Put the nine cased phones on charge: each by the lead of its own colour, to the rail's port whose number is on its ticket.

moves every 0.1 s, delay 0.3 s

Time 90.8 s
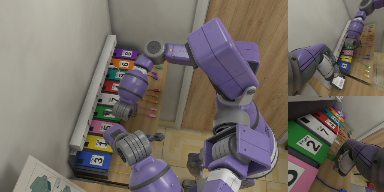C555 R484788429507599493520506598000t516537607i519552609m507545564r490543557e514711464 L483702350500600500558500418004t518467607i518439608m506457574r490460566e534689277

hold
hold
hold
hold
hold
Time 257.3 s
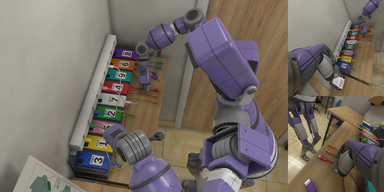C555 R508795480514599504491505401004t517533606i518561608m506543574r490541566e562710513 L483701350500600500558500418005t517468606i518438608m506457574r490459566e535687277

hold
R501502501500502500500
R502504501500504500500
R504508502499507500500
R505511503499510500500
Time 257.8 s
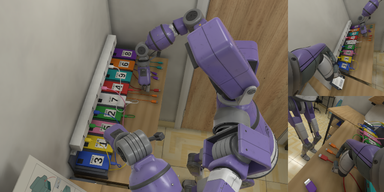C555 R508796480515599504491505401004t517533606i518561608m506543574r490541566e562711513 L483701350500600500558500418005t517468606i518438608m506457574r490459566e535687277

R504512503500508500500
R502511501500504500500
R504508499
R506504499
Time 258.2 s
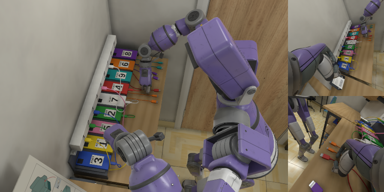C555 R510800481515599502480505402004t517533606i518561608m506543574r490541566e565712513 L484701350500600500558500418005t517468606i518438608m506457574r490459566e535687277

R508502500
R507502500
R505501500
hold
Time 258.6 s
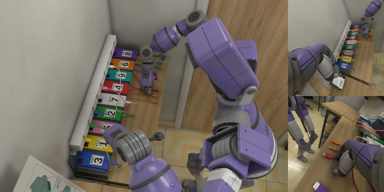C555 R512803481515599501478505402004t517533606i518561608m506543574r490541566e566713514 L483701350500600500558500418005t517468606i518438608m506457574r490459566e535687277

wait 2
R500501500
R500502500
R500503500
Ri500501501
hold
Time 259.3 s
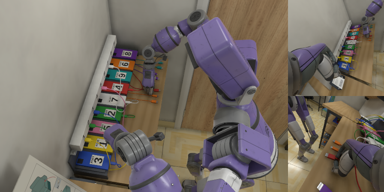C555 R514803481515599501478505402004t517533606i518561607m506543574r490541566e567713514 L484701350500600500558500418005t517468606i518438608m506457574r490459566e535687277

R501503500
Ri499502502
Rt500500501
Ri499502503
Ri499503503
hold
Rt500505500i500496501
R500502500
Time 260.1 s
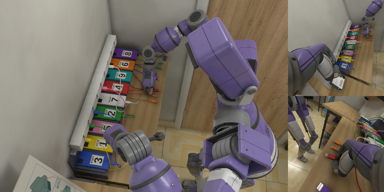C555 R514803480515599501478504402004t517533606i518560607m506543574r490541566e567713514 L484701350500600500558500418005t517468606i518438608m506457574r490459566e535687277

hold
Ri500496501
R501502502t500501500i500496500
Rt500501500i500496500
Rt500498500i500499500
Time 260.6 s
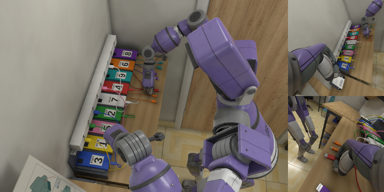C555 R513803480515599501478504402000t517538606i519557607m506543574r490541566e567713514 L483701349500600500558500418005t517468606i518438608m506457574r490459566e535687277

R500501501t501502498i501496498m500500499r500500499
Rt501505497i501494497m500500497r500500497
R500502501t501507497i501493497
Rt501505498i501495498m500500497r500500497
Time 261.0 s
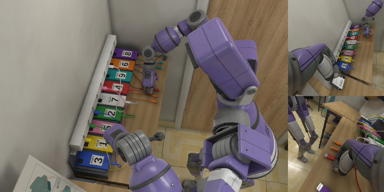C555 R514803480515599501478504402000t517537606i519555608m506543574r490541566e567713514 L484701349500600500558500418005t517468606i518438608m506457574r490459566e535687277

Rt500503499i500497499m500500497r500500497
Rm500500497
Rm500500497r500501497
Rm500501498
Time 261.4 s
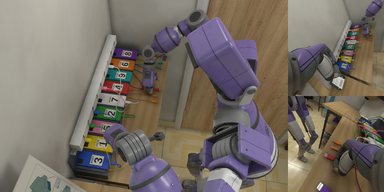C555 R513803480515599501478505402000t518538606i519553607m506543570r490541562e567713514 L484701350500600500558500418005t517468606i518438608m506457574r490459566e535687277

R501502500r500501499
Rm500501500
Rm500500501r500500501
hold
hold
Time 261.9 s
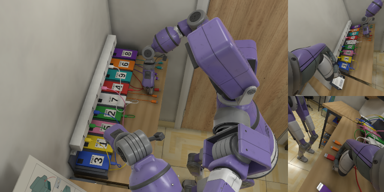C555 R514803480515599501478505402000t518538606i519553607m506544567r490542560e567713514 L484701350500600500558500418005t517468606i518438608m506457574r490459566e535687277

R500500500m500500501
R501500500r500499501
R501496500m500500502
R500491500
R498483499500503500500
R497478497500507500500m500500499r500501500
R494473493500513500500r500501499
R490468490500519500500
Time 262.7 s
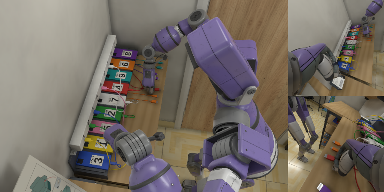C555 R514800480515599501478505403000t517538606i519553607m506544569r490541561e569712515 L484701350500600500558500418005t517468606i518438608m506457574r490459566e535687277

R488465488499525500500
R486463486499529501500
R485462485499531501500t501504498i501496498
R486463484499531500500
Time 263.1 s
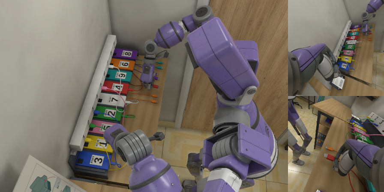C555 R511790478515599499461505408000t517538606i519553607m506544568r490542560e574708516 L484701350500600500558500418005t517468606i518438608m506457574r490459566e535687277

R486467484499532500500t501505497i501495497
R486472485499532501500t501506497
R486481485499531501500t501507497i501494497m500500499e497493500
R486488484500531500500i501493496
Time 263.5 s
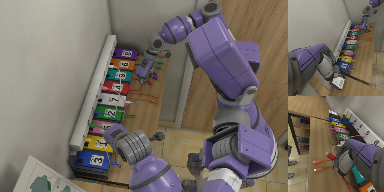C555 R504772470511599491421504438000t518538606i519553608m506544568r490542560e583704517 L484701350500600500558500418005t517468606i518438608m506457574r490459566e535687277

R485494484500531500500t501508496
R485499485500532501500t501509495i502492495r500500499
R485500485500532501500
R485499484500532501500t501510494i502491494m500501499
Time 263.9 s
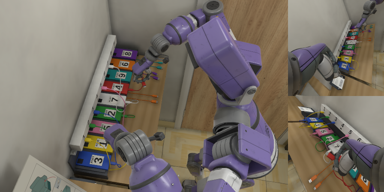C555 R499765464506599488403503474000t518538606i519553608m506544567r490542560e581702517 L484701350500600500558500418005t517468606i518438608m506457574r490459566e535687277

R485500484500531501500
R485500484500532502500t502511494i500490494m500501498r500501499e452498482
R485500484500531501500t502512493i502489493
R485500484500531501500
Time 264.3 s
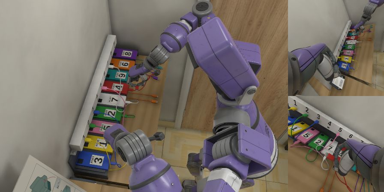C555 R492764458499599487402502520000t517538606i522553608m506544567r490542559e567702515 L484701350500600500558500418005t517468606i518438608m506457574r490459566e535687277

R486502484501531500500t503513492i503488492m500500499r500500499
R486502483501531500500
R486502483501531500500t502514491i502487491m500500498r500500498e459505462
R486503483501531500500e463506460
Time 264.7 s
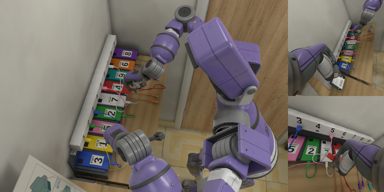C555 R485764451492599489422501562000t517539606i520552608m506545565r490543558e546702505 L483701350500600500558500418005t517468606i518438608m506457574r490459566e535687277

R486503484501530500500e468502460
R485503484501531500500e470493458
R484502486501530501500e474487458
R483503488501527501500e480488461
